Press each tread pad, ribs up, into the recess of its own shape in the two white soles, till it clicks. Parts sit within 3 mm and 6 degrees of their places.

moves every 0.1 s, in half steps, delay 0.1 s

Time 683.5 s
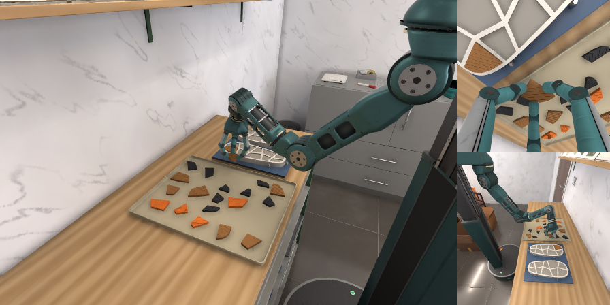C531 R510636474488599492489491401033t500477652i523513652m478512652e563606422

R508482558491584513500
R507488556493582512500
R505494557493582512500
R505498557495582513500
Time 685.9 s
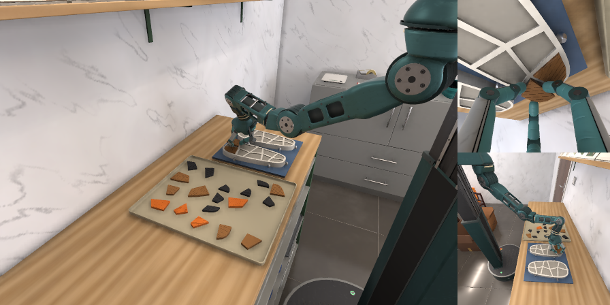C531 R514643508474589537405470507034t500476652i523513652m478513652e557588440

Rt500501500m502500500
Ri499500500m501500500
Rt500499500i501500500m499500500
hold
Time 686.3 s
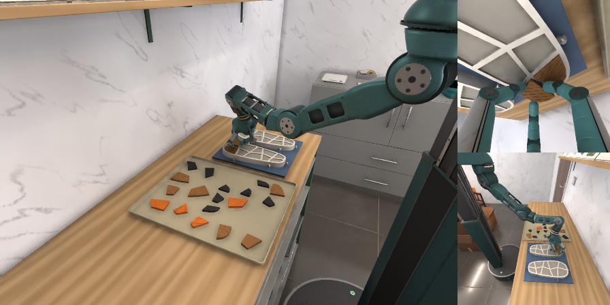C531 R514643508474589537405470507035t500476652i524514652m477513653e558589440

Rt500498500i502501500m498501500
Rt500497500i502501500m498501500
Rt500496500i502501500m498501500
hold
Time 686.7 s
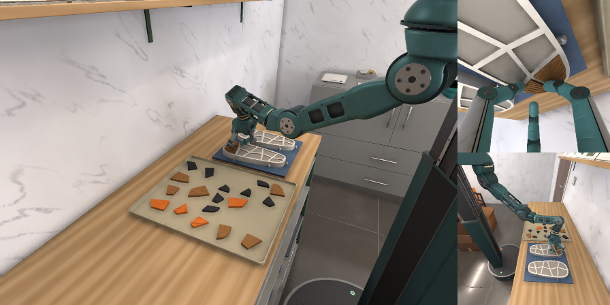C531 R514643508474589537405470507040t500473652i525514652m475514653e558589440

hold
hold
hold
R500490500
R496480500499498503500
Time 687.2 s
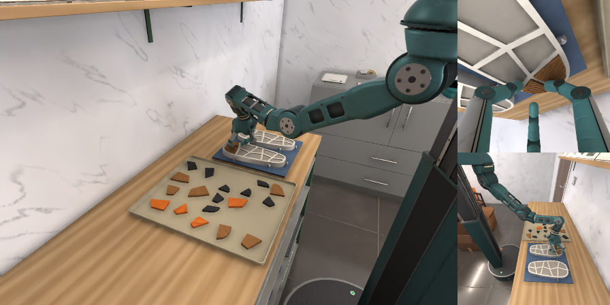C531 R514642508474589537405470507042t500471652i526515652m475515653e558589440

R467482509493496512500
R442492517487496519500
R455502513489498514500
R484512503
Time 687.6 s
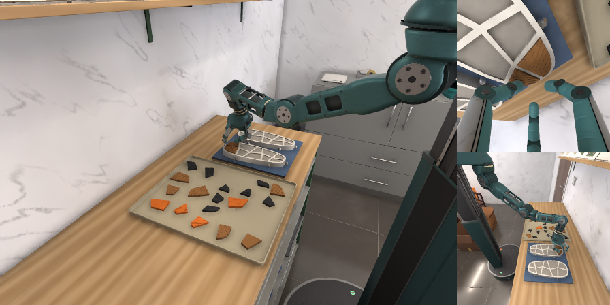C531 R506639510465589531408462506043t500471652i526515652m475515653e555582444

R501522502
R504530503
R502536504t500496502
R499538503t500493503
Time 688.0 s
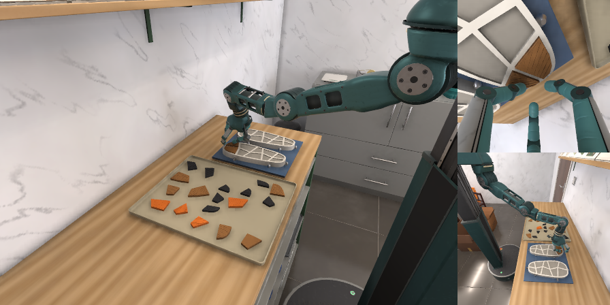C531 R507642511465589530408461507038t500477649i526515652m475515653e554577446

Rt500489505
R494530501t500485507
Rt500482508
Rt500479509
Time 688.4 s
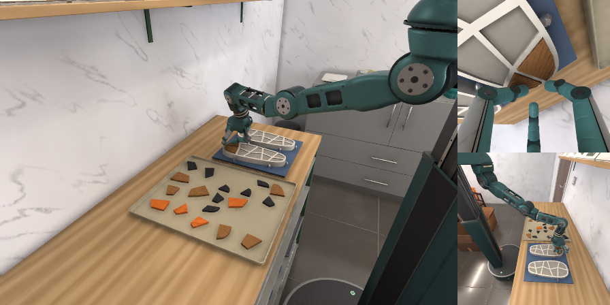C531 R507643511465589530408461507036t500481647i526515652m475515653e554576447

Rt500477509
Rt500476508
R496530500t500474508
R498510501t500473508
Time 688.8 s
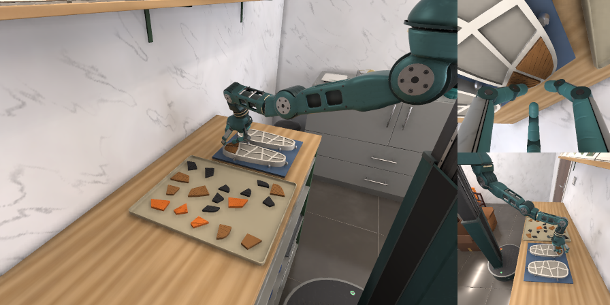C531 R507642511465588531408461507037t500479649i526515652m475515653e554576447

R502482499t500471507m499501500
R505476493504510498500t500467504i505503500m495503500
R500482482513524494500t500475500
R491482467523538491500t500486499i504502500
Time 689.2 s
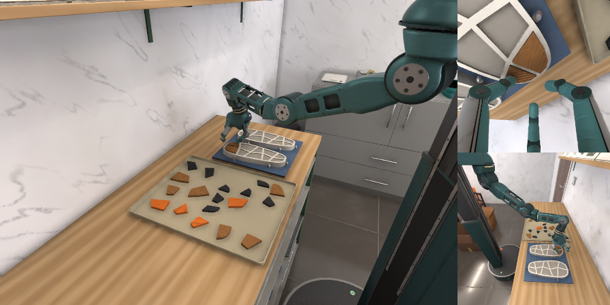C531 R506638510467588534408462511059t500451656i528516652m472516653e554580445

R483476455534550492500t500504499
R478476446543556502500t500518498
R478478444547556511500t500520498
R482482440546556522500t500514498
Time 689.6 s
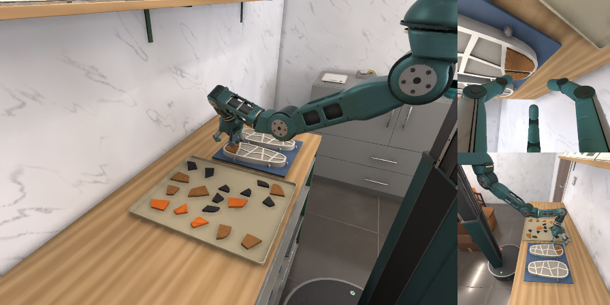C531 R503633501487576564416457533061t500454654i530518652m470517653e549587433

R485486436541554534500t500507499
R486490434532552544500
R486490429522552551500
R488492424511552555500
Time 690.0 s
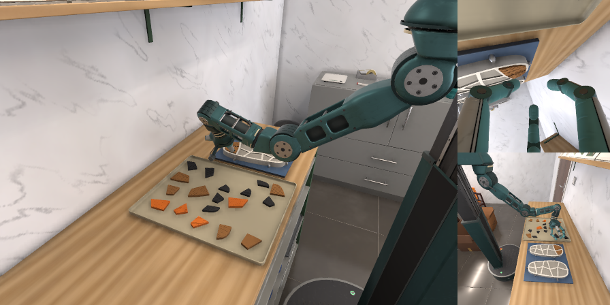C531 R500629488501553585449427546054t500464653i530518652m470518653e548596419

R490496423501550557500
R492498419491550560500
R493498417484548559500
R493498412475546554500
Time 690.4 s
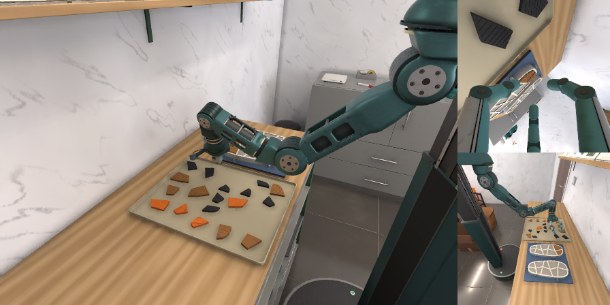C531 R498628470509557582503418557054t500465653i530518652m470518653e551602411

R496500409468544549500
R497502402461540543500
R498506399456534539500
R501506395451526532500
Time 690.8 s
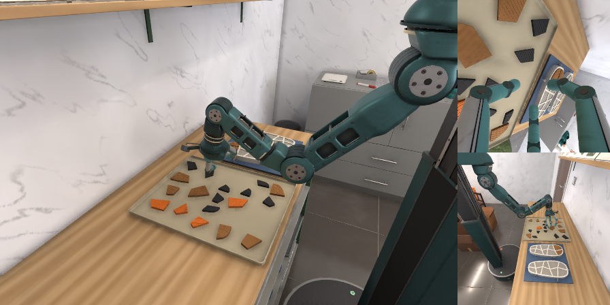C531 R497629449508578562548443566054t500465653i530518652m470518653e555606406

R503506390447516523500
R506510388449504514500
R508514387451492508500
R510520387457480503500
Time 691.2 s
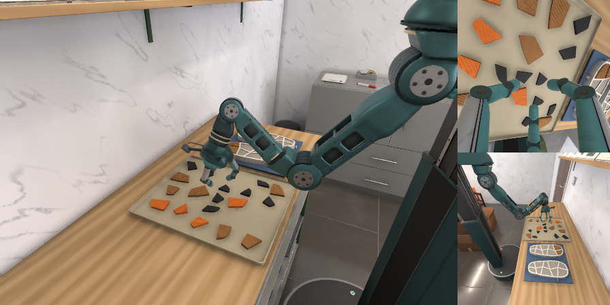C531 R498631423499596528561478576054t500465653i530518652m470518653e559610404

R512526386462470500500
R512534392471462496500
R514540405481460493500
R513540425488466494500
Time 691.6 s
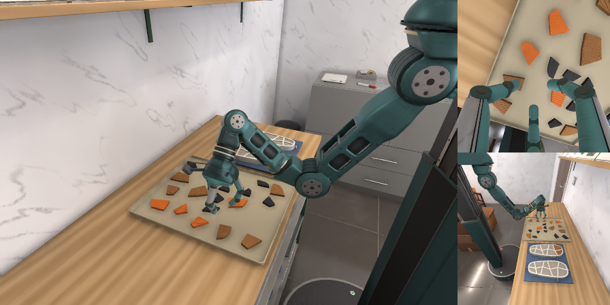C531 R500637399497600504541498591054t500465653i530518652m470518653e564613400

R510534446494474496500
R505520469496484497500
R502508486499492498500
R500504496
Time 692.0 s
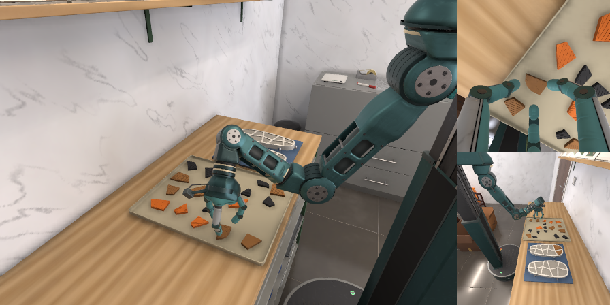C531 R502643388499600500525500597054t500465653i530518652m470518653e565614396

hold
hold
hold
R502518504
R503534505499498498500
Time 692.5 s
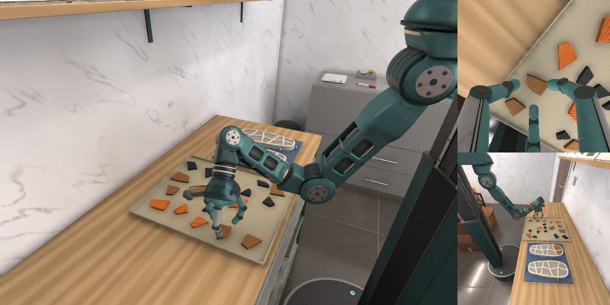C531 R502644388500600500524500597054t500465653i530518652m470518653e565614396

R504536505
R503530501500500500500
R500524500
R500518500
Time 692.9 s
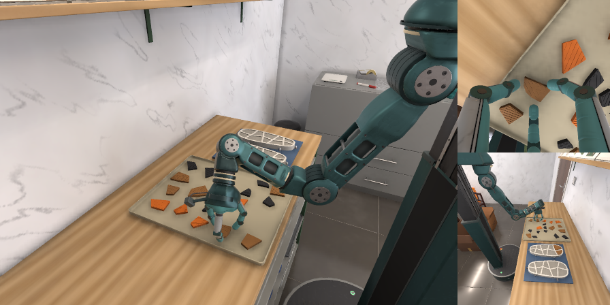C531 R503651389500600500524500597054t500465653i530518652m470518653e568616396

R500510500
hold
hold
Rt500503500i498499501m502499501
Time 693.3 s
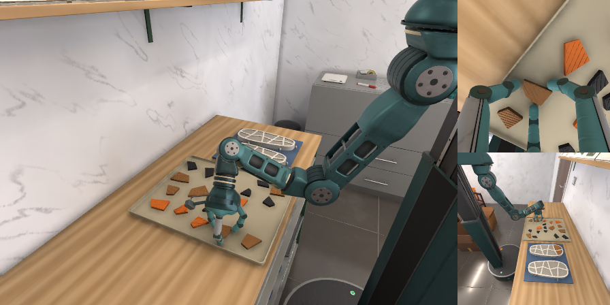C531 R502652389500600500524500597054t500465653i530518652m470517652e568616395

Rt500505500i496498500m504498500
Rt500505500
Rt500505500i495497500m505497500
Rt500505500
Rt500505500i496498500m504498500
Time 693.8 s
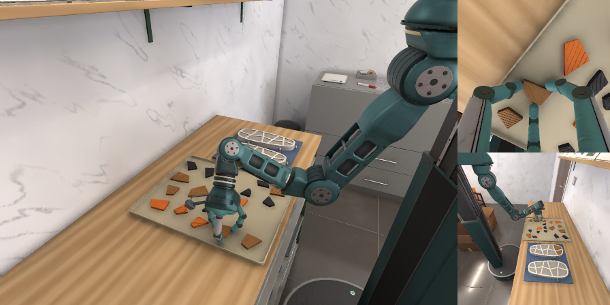C531 R502652389500600500524500597046t500469653i527516652m472516652e568616395

Rt500505500i496498500m504498500
Rt500505500i496498500m504497500
Rt500502499i498499499m502499499
Rt500505498i494497498m506496498
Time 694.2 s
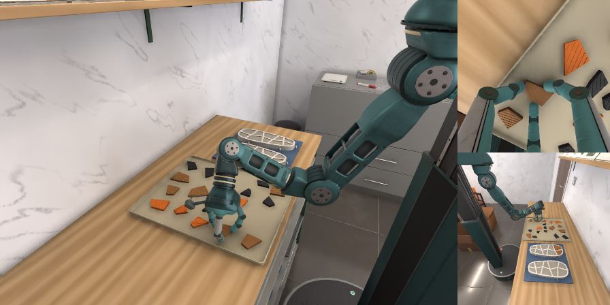C531 R502652389500600500524500597039t500475653i525514653m475515653e568616395

Rt500507497i490494496m510494496
Rt500507497
Rt500507497m510494496
hold
Rt500506498
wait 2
R500486500
